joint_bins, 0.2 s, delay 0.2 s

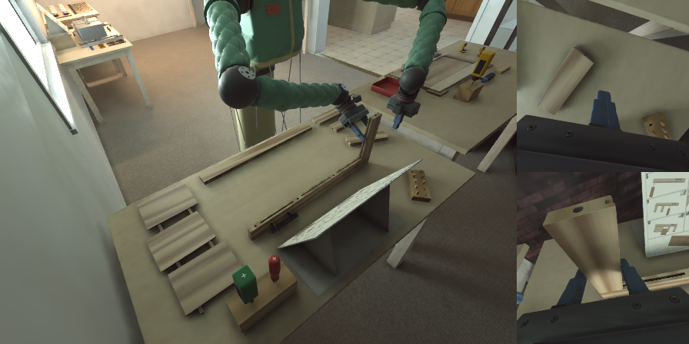R joints 77 28 -114 118 4 -84 -69, 704 -4 152, 86 2 -51, 2 -100 0, 55. L joints 79 45 -105 106 76 -71 -24, 705 192 112, 0 0 -100, 100 3 0, 0. Torso joints 829. Base. Camera 1168 -802 782, -62 37 -69, 57 82 -7

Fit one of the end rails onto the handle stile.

129 128 129 129 129 127 127 103 128 128 128 128 128 128 128 0 128 128 128 128
